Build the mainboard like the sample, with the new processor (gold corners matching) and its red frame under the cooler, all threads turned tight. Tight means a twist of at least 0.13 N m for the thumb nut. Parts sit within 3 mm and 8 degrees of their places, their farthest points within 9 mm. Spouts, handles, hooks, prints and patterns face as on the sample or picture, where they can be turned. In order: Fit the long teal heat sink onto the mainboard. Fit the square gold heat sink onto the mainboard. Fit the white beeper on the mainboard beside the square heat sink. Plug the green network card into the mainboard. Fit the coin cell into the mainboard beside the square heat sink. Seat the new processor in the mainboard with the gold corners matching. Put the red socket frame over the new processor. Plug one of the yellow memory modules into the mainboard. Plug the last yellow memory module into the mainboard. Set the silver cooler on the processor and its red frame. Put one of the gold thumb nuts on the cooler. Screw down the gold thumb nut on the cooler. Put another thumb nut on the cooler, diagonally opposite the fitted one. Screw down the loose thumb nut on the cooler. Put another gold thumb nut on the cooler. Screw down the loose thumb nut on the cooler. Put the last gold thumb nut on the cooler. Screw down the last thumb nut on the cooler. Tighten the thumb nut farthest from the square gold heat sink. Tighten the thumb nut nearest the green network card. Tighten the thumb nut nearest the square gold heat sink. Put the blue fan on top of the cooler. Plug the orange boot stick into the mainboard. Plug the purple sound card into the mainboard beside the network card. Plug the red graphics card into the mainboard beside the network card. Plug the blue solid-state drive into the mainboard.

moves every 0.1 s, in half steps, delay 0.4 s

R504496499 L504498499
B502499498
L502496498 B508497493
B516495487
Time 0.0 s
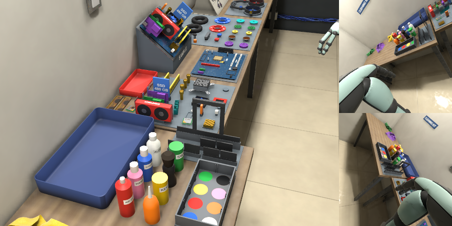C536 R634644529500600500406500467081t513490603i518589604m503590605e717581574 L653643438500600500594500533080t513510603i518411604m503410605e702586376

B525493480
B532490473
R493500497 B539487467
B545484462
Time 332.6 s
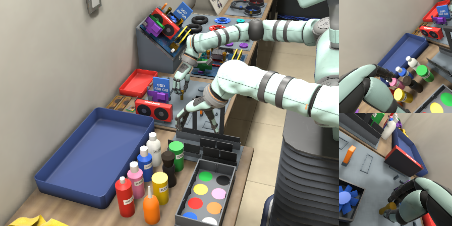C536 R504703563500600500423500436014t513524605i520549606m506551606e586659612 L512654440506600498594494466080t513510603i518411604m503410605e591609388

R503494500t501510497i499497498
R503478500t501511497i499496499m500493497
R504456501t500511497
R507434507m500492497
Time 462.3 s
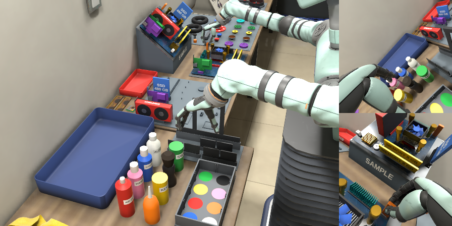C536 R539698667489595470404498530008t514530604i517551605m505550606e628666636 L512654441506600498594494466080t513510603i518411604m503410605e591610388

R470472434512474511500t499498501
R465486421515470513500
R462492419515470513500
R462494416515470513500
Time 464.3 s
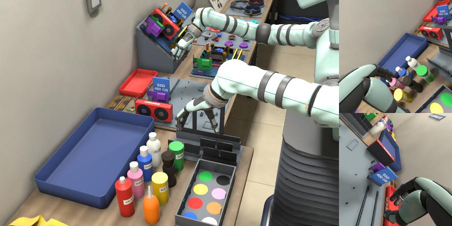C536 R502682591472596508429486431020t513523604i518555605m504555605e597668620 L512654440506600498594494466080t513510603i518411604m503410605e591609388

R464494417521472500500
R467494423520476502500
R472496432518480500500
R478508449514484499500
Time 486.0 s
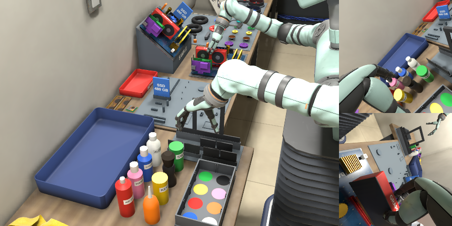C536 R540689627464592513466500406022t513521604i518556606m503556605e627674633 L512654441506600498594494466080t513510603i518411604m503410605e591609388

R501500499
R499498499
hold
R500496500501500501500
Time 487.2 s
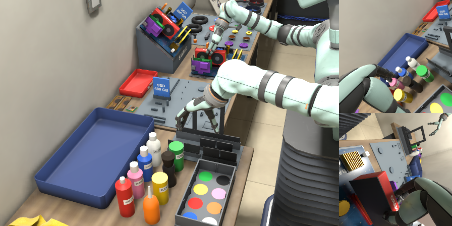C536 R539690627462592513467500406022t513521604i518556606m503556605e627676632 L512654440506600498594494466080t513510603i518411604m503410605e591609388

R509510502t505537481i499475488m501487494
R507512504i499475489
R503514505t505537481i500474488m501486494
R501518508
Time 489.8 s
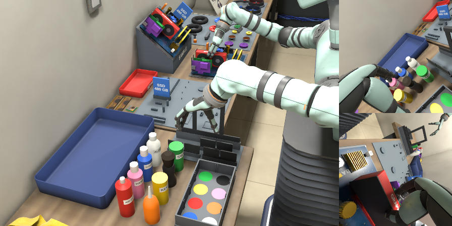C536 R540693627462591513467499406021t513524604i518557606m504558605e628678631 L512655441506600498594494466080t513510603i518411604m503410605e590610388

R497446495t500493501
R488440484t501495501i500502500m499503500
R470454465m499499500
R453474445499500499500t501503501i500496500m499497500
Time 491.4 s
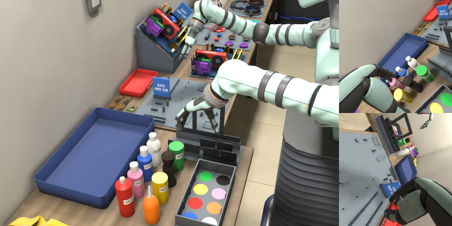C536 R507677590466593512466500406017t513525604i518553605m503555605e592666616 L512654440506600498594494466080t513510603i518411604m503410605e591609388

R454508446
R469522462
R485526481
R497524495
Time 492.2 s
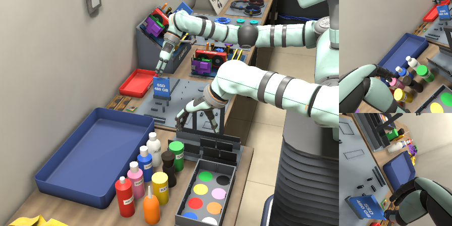C536 R484679565468594512465500406018t513524604i518555605m503555605e573657591 L512655440506600498594494466080t513510603i518411604m503410605e591609388

hold
hold
R504498504
hold
hold
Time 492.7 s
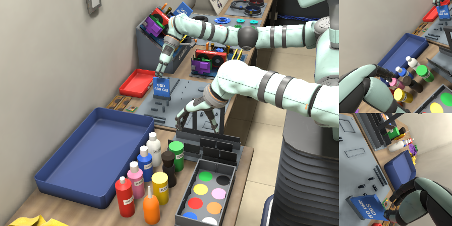C536 R484681565468594512465500406018t513524604i518555605m503555605e573659591 L512655440506600498594494466080t513510603i518411604m503410605e591609388

hold
R504506501
R503516503
R503522503
R504524501500498500500
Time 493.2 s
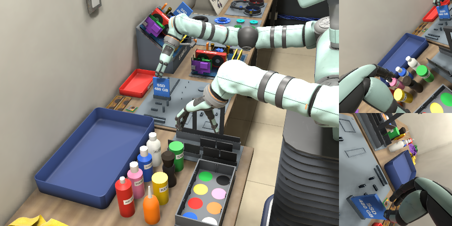C536 R484682565468594512465500406018t513524604i518555605m503555605e573659591 L512655440506600498594494466080t513510603i518411604m503410605e591609388

R504522501
R504514501t500502500i500497500m500497500
R504506501t500504500i500494500m500495500
R504502501m500495500
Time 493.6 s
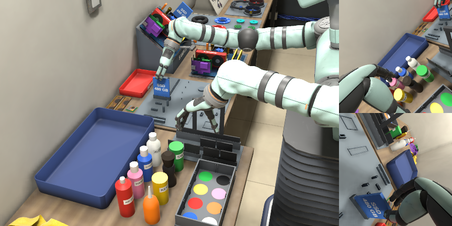C536 R484686565468594512465500406018t513524604i518555605m503555605e574661591 L512655440506600498594494466080t513510603i518411604m503410605e591609388

Rt500504500i500494500m500495500
R503500500t500503500i500494500m500495500
Rt500503500i500494500m500495500
Rt500504500i500494499m500495499
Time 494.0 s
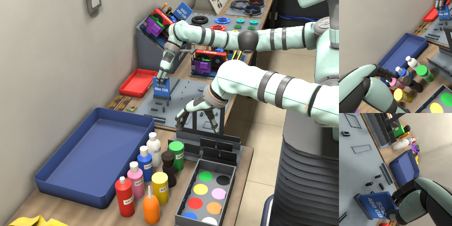C536 R484689565468594512466500406013t513526604i518551606m503552605e574663591 L512655440506600498594494466080t513510603i518411604m503410605e591609388

R504500501t500501500i500497499m500498500
Rt501507498i499494498m500499499
Rt501513495i499491496m500497498
R503494503t502517493i499489495m500496497
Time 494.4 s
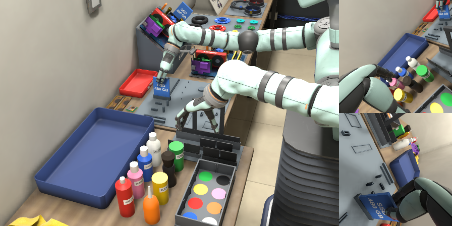C536 R484690565468594512466500406005t513529605i518546606m503546606e574663591 L512655440506600498594494466080t513510603i518411604m503410605e591609388

R503478503t502516494
R504456501t502516494i499488495m501495498
R506432502
R510420509
R527434529
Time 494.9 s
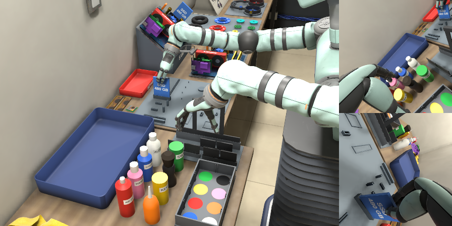C536 R484689566468594512466500406002t513530604i518544606m503545605e574663591 L512655440506600498594494466080t513510603i518411604m503410605e591609388

R544454553
R558470573
R568480584501500501500
R572484588
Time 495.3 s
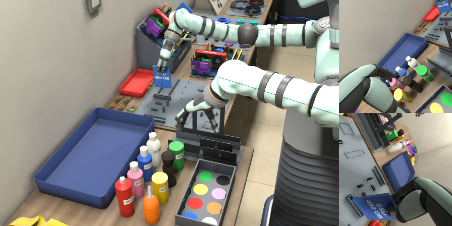C536 R485675567467594512466500406002t513530604i520544605m504546605e573656592 L512655440506600498594494466080t513510603i518411604m503410605e591609388

R573484586
R572484585500500500500
R570484586
R569484588500500500500
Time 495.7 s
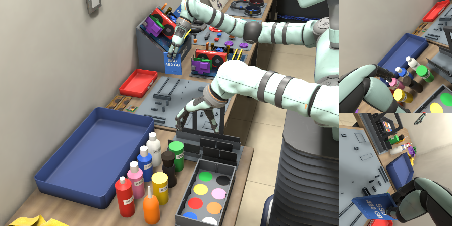C536 R497670583466593513466500406002t513530604i520543605m504546605e581659606 L512655440506600498594494466080t513510603i518411604m503410605e591609388

R572484588
R572484588501500501500
R571484586
R571484586t503517494
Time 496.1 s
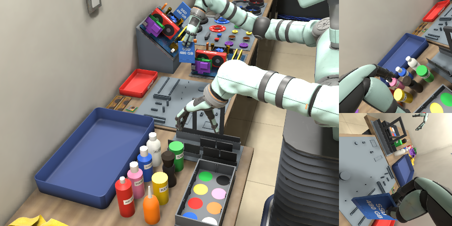C536 R512667602466593513466500406002t513530604i520543605m504546605e594661620 L512654440506600498594494466080t513510603i518411604m503410605e591609388

R571482586499500501500
R571484586
R571484586501500501500
R569484585e542484516
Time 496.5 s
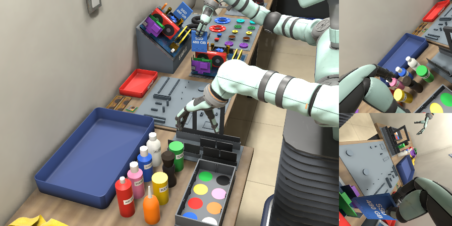C536 R527663621464592514466500406002t513530604i520543605m504546605e608659630 L512654440506600498594494466080t513510603i518411604m503410605e591609388

R569484585e535482512
R569484585500500500500
R569484582501500501500
R567502578
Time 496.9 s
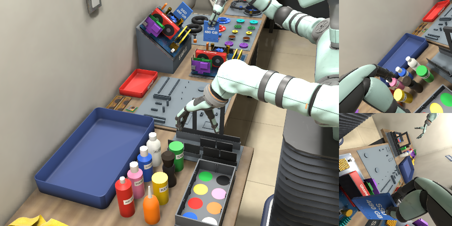C536 R542660640463592513466500406002t513530604i520544606m504546605e622656636 L512654441506600498594494466080t513510603i518411604m503410605e591609388

R558522570
R540554549
R523580526
R512584511
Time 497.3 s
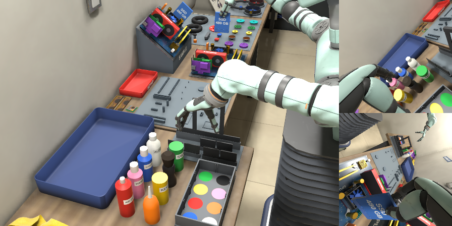C536 R557658658462591513466500406002t513530604i520544606m504546605e630651638 L512654441506600498594494466080t513510603i518411604m503410605e591609388

R506570502501500501500t504517494i497488495m500494497
R503550497
R501530496
R501512499
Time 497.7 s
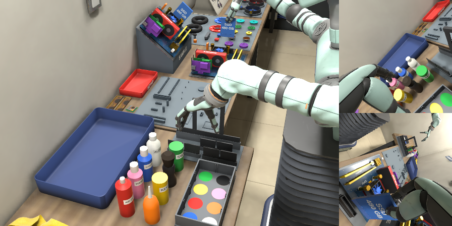C536 R564671667462592514466500406002t513530604i520544606m504546605e635655639 L512654441506600498594494466080t513510603i518411604m503410605e591609388

hold
hold
hold
R503496497
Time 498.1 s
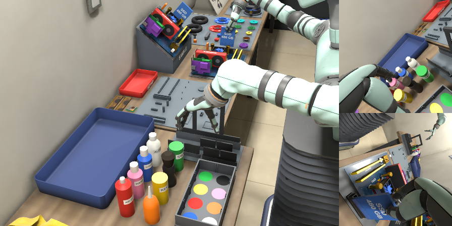C536 R565682668461591514466500406002t514530604i520544606m504546605e637662638 L512654441506600498594494466080t513510603i518411604m503410605e591609388

hold
R498498496495506503500
R497500495491510508500
R500500494
R501498496
R501498499499500501500
hold
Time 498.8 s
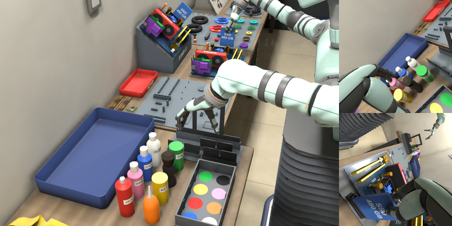C536 R564682667461591513464498407002t514530604i520544606m504546605e637663638 L512654441506600498594494466080t513510603i518411604m503410605e591609388

R501496499500500500500
hold
hold
hold
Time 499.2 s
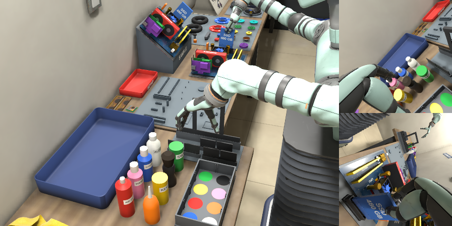C536 R564683667459590511462494408002t514530604i520544606m504546605e638665637 L512654441506600498594494466080t513510603i518411604m503410605e591609388

R501496496i496487494
hold
R501496496
Rt503517493i503489496m500498499
hold
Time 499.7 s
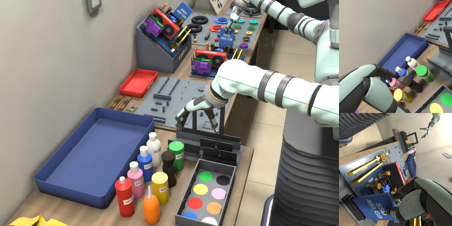C536 R564683667459590511462494408002t514530604i520544606m504546605e638665637 L512654441506600498594494466080t513510603i518411604m503410605e591609388

hold
R503496500505492497500t501516494i500486495
R503496500508482494500
R503496497509478492500
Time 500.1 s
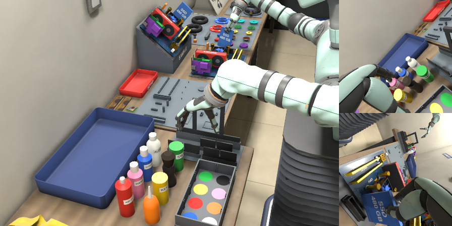C536 R564683666459590511462494408001t515530604i515545606m504543604e638665637 L512654441506600498594494466080t513510603i518411604m503410605e591609388

R503496497509480492500
R504496498509480492500
R504496498508478494500
R503496500507478493500
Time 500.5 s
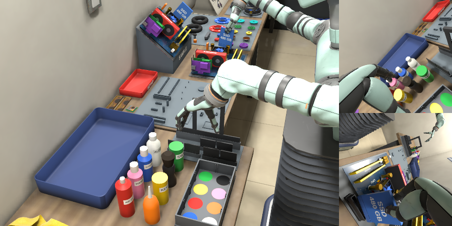C536 R564683667461591511470499405002t514531604i516546606m504545605e636663638 L512654441506600498594494466080t513510603i518411604m503410605e591609388

R501498499507480493500
R503498497507488495500
Rt501516494
R504496498500500500500
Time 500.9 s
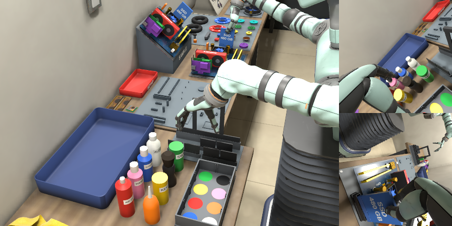C536 R564683666464592511486506401002t514531604i516545606m504544605e632659638 L512654441506600498594494466080t513510603i518411604m503410605e591609388

hold
hold
hold
R500496497495508503500
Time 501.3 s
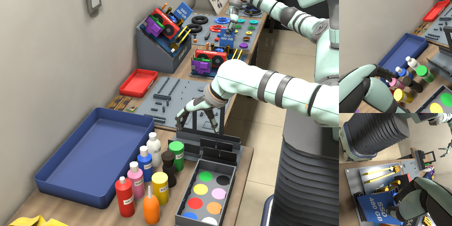C536 R564683667466593512494510401002t514531604i516545606m504544605e629657638 L512654441506600498594494466080t513510603i518411604m503410605e591609388

R501496499490514505500t500516493i501487494m500497499
R503498500489516506500
R501498501489516506500
R501498499493510505500
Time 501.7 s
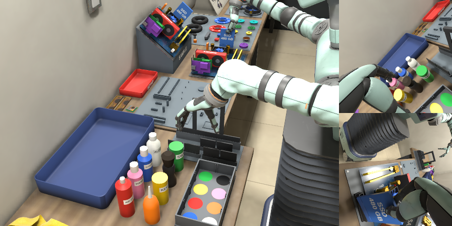C536 R564683667465593511493509401002t513530604i516545606m504544605e629657637 L512654441506600498594494466080t513510603i518411604m503410605e591609388

R501498499497504503500
hold
hold
R503496497
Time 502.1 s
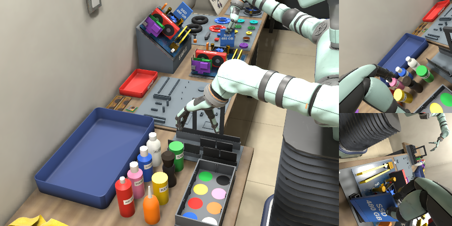C536 R564683667463592508481500402002t512530604i518544606m504546606e631659638 L513654441506600498594494466080t513510603i518411604m503410605e591609388

hold
Rt503516494i499489495m500495497
R503496497496506504500
R504496498492514509500
R504496498489516512500
R504496498489516512500
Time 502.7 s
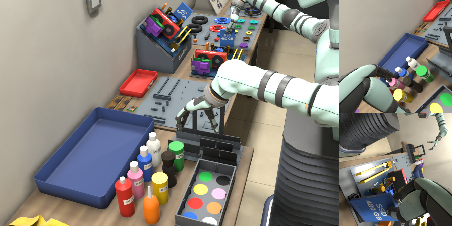C536 R564683667462592507480500402002t512530604i518544606m504546606e632660638 L512654441506600498594494466080t513510603i518411604m503410605e591609388

R503498500489516512500
R503498500491514510500e510524495
R504496498495508506500
R503496497
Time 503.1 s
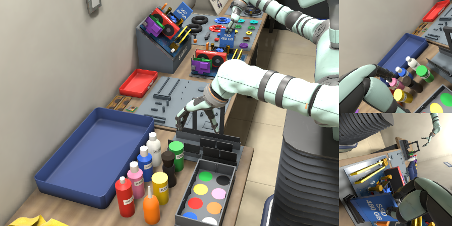C536 R564683667456590506471492405002t512530604i519544606m503546605e635662638 L512654441506600498594494466080t513510603i518411604m503410605e591609388

hold
R501498499
R501500499
R503502497
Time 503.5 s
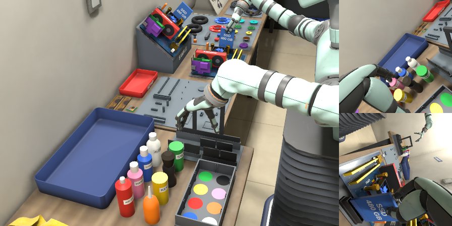C536 R564683667452587505464485408002t512530604i519544605m503546605e639667637 L512654441506600498594494466080t513510603i518411604m503410605e591609388

R505500497
R505500497
R505500497t504516494
hold
R501502501499500499500
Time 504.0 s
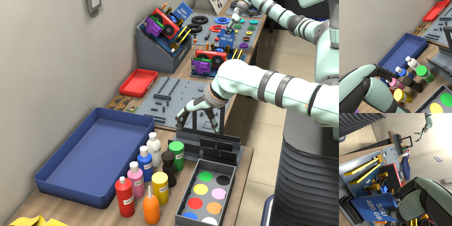C536 R564684667452587505464485408002t512530604i519544605m503546605e639667637 L512654441506600498594494466080t513510603i518411604m503410605e591609388

R499504501497500497500
R497506500497500495500
R496506502498500493500
hold
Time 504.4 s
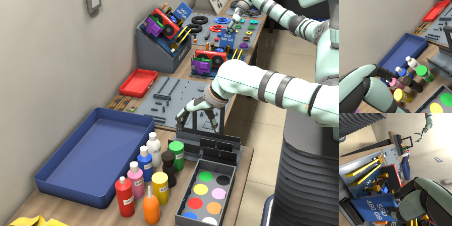C536 R565684666452587505464485408002t512530604i519544605m503546605e640667637 L512654440506600498594494466080t513510603i518411604m503410605e591609388

hold
R503504500
hold
hold
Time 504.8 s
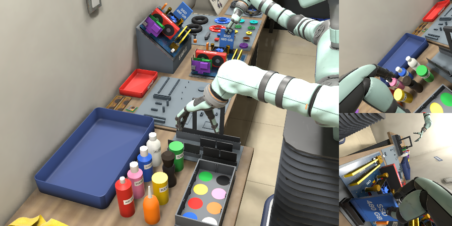C536 R564684667454589503464485408002t512530604i519544605m503546605e637666637 L512655440506600498594494466080t513510603i518411604m503410605e591609388

R503498500t506517494m501494498
R503492500
R503488500
R501484499
hold
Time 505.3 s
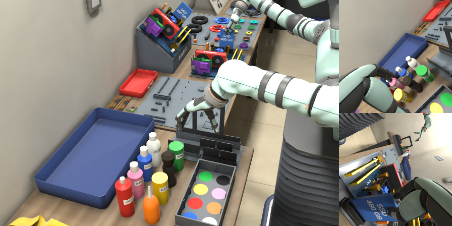C536 R564684667455589503464485408002t512530604i519544605m503546605e637666637 L512654440506600498594494466080t513510603i518411604m503410605e591609388

hold
hold
hold
R501498499510492504500
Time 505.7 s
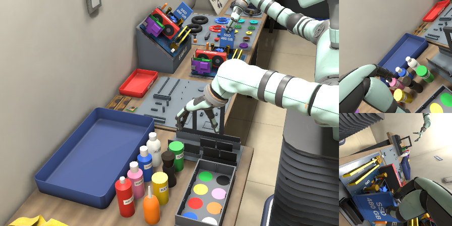C536 R564682667455589503463485408002t514531604i519545606m504545605e637665637 L512654441506600498594494466080t513510603i518411604m503410605e591609388

R503500497519484506500
R503500497513488503500
hold
Rt502516493i498487495
hold
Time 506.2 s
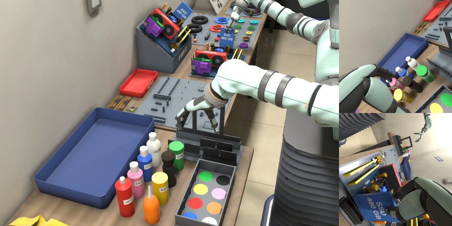C536 R564682667454589505466487407002t514531604i519545606m504545605e637665637 L512654441506600498594494466080t513510603i518411604m503410605e591609388

hold
R501498499
R501498499501498501500
R503498497
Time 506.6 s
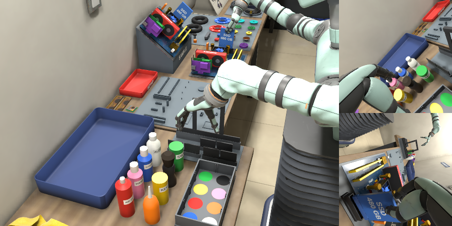C536 R564683667452588507471492405002t514531604i519545606m504545605e637665637 L512654441506600498594494466080t513510603i518411604m503410605e591609388

R503498497
R503500500
R503502500
R505502497
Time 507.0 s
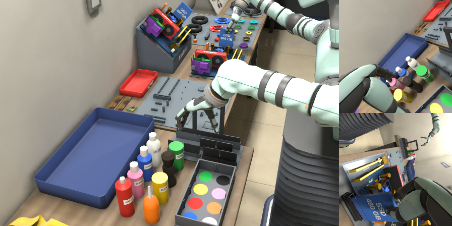C536 R564683667452588507472492404002t514530604i520544606m504545606e637665637 L512654441506600498594494466080t513510603i518411604m503410605e591609388

R507502495
hold
R504502498
R503504500500500497500
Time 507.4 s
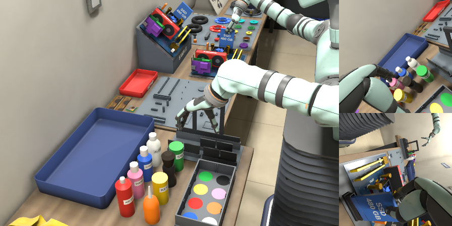C536 R564683667452587507472492404002t514530604i520544606m504545606e637665637 L512654441506600498594494466080t513510603i518411604m503410605e591609388

R499504501500500494500
R497506503498500493500
R497506503
R499506501498500496500
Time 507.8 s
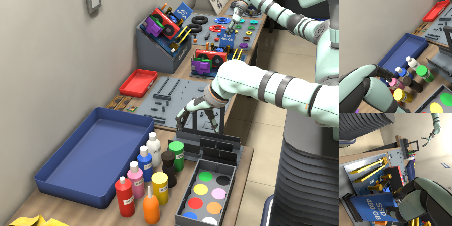C536 R565684666452587507472492404002t513530604i520544606m504545606e638666637 L512654440506600498594494466080t513510603i518411604m503410605e591609388

hold
hold
Rt505516495m500494497
hold
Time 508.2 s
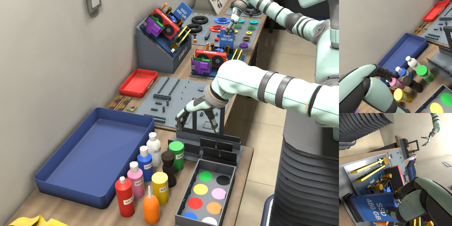C536 R564684667455589506472492404002t513530604i520544606m504545606e635664637 L512655440506600498594494466080t513510603i518411604m503410605e591609388

R503498500
R503492500
R503488500
R503484500
R503486497t503517493
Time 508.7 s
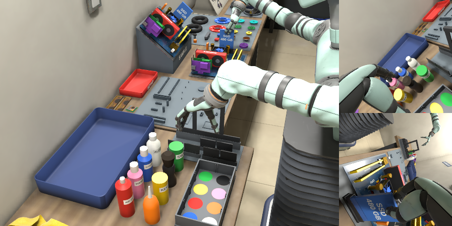C536 R563684667456589506472492404002t513530604i520544606m504545605e635664637 L512654440506600498594494466080t513510603i518411604m503410605e591609388

hold
hold
hold
R503500497502504504500
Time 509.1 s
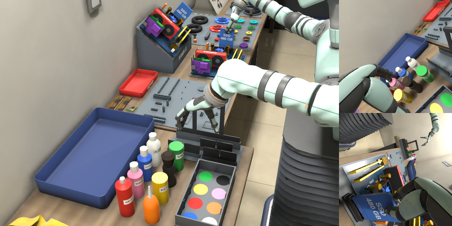C536 R564682667456590506472492404002t515530605i520544606m504545605e635663637 L512654441506600498594494466080t513510603i518411604m503410605e591609388

R504502498503506508500
R504502498502504507500
hold
R501498499
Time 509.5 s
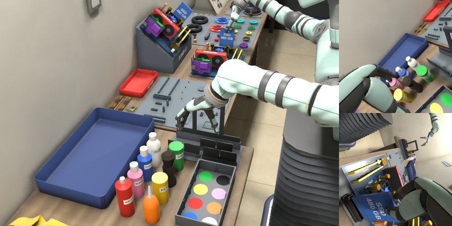C536 R564682667456590506472492404002t515530604i520544606m504545605e635663637 L512654441506600498594494466080t513510603i518411604m503410605e591609388

hold
hold
hold
R503498497499500499500
